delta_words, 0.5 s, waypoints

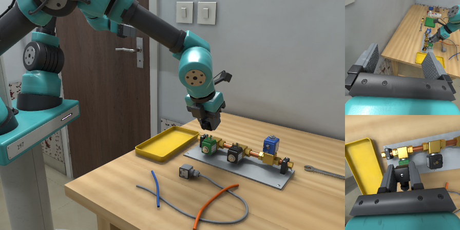R 113 317 820, 28 89 36, 79 0 -61, 27. L -121 86 1190, 91 20 -35, -38 14 -91, 94. Camera 431, 0 34 94, 100 -1 0

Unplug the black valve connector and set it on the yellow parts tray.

R left 85 down 7 away 63 tipaway 0 close 27 L right 0
